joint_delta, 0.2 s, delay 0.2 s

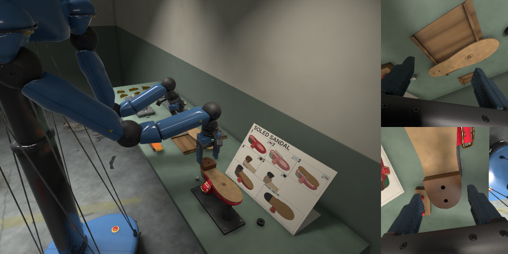R joints -19 40 65 0 -106 -101, 627 -26 1024, 0 -1 -100, -87 -50 0, 72. L joints 17 6 115 0 -103 -28, 492 343 1007, 28 9 -95, 17 97 14, 94. Torso joints 786. Base. Camera 540 -822 1641, 1 86 -51, 100 1 4

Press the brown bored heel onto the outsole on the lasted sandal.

R500500500500500500432 B500500500
